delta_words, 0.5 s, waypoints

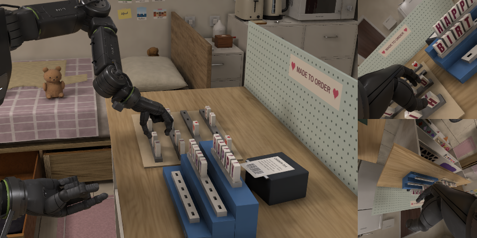R -131 401 651, 96 -25 13, 9 71 70, 29, tips 12 11 104, 12 68 105, 5 37 62, -9 34 56, -18 33 50. L -55 539 1196, 19 98 3, -97 19 -18, 36, tips 12 -15 104, 20 -64 105, 5 -64 105, -9 -34 56, -18 -33 50. Base. Camera 627, 0 38 92, 100 -1 0

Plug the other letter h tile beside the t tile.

R near 1 tipaway 0 open 1t500500500i500500500m500500499r500500500l500500500 L left 1 down 8 away 1 tipaway 0 open 1t500500500i500500500m500500500r500500500l501500499 B500500500
